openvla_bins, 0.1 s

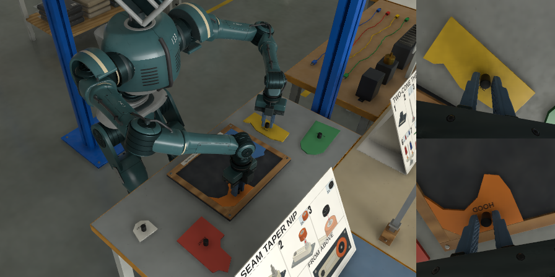R 98 170 1322, -2 72 69, 72 -47 51, 22. L 232 -58 1568, -2 72 70, 97 20 -17, 20. Base. Camera 1072, 2 -72 -70

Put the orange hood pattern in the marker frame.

128 128 128 128 128 128 59 128 128 128 128 128 128 0 128 128 128
